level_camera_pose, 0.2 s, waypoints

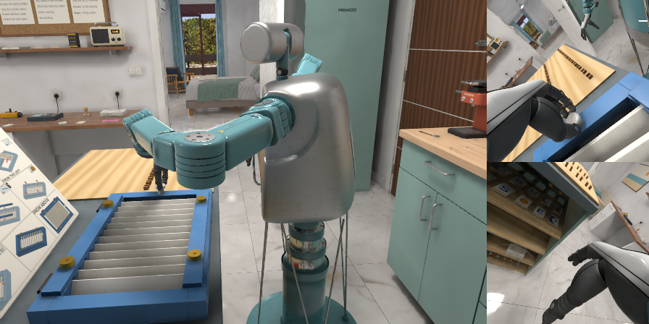R 68 545 1533, 7 100 -2, -96 8 28, 96, tips 15 -12 123, 21 106 124, 4 106 125. L -251 385 934, 0 100 0, 9 0 -100, 23, tips 15 -26 124, 24 -63 125, 4 -64 125. Base. Camera 1340, -1 33 94, 100 2 0
R517636633507600498404508528096t500500500i500500500m500500500 L437596484500600500509500400023t500500500i500500500m500500500 B500500500

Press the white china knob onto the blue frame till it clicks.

L438588484500600500509500400026t500503500i500496500m500496500
